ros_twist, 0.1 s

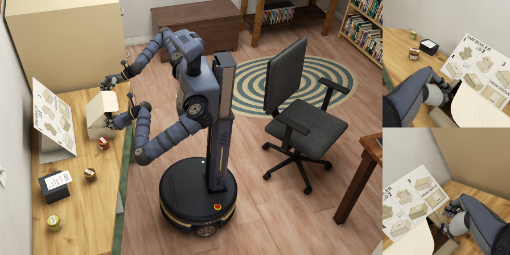R 509 -289 153, 59 65 -48, 71 -70 -7, 18, tips 15 30 124, 21 63 126, 4 63 126, -13 64 121, -28 66 109. L 509 -52 132, 67 -58 -47, -64 -77 4, 3, tips 16 -34 126, 21 -53 126, 4 -50 124, -12 -50 121, -28 -49 110. Base. Camera 412 1488 1513, -17 -70 -69, -98 22 1

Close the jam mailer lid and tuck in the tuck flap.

right_twist: {linear: {x: 0.132, y: 0.005, z: 0.059}, angular: {x: -0.66, y: 0.11, z: 0.69}}
right_gripper: {position: 0.018}
right_thumb: {thumb_x: 0.000, thumb_y: 0.000, thumb_z: 0.000}
right_index: {index_x: 0.000, index_y: 0.000, index_z: 0.000}
right_middle: {middle_x: 0.000, middle_y: 0.000, middle_z: 0.000}
right_ring: {ring_x: 0.000, ring_y: 0.000, ring_z: 0.000}
right_little: {little_x: 0.000, little_y: 0.000, little_z: 0.000}
left_twist: {linear: {x: 0.000, y: 0.000, z: 0.000}, angular: {x: 0.00, y: 0.00, z: 0.00}}
left_gripper: {position: 0.000}
left_thumb: {thumb_x: 0.000, thumb_y: 0.000, thumb_z: 0.000}
left_index: {index_x: 0.000, index_y: 0.000, index_z: 0.000}
left_middle: {middle_x: 0.000, middle_y: 0.000, middle_z: 0.000}
left_ring: {ring_x: 0.000, ring_y: 0.000, ring_z: 0.000}
left_little: {little_x: 0.000, little_y: 0.000, little_z: 0.000}
cmd_vel: {linear: {x: 0.000, y: 0.000}, angular: {z: 0.00}}
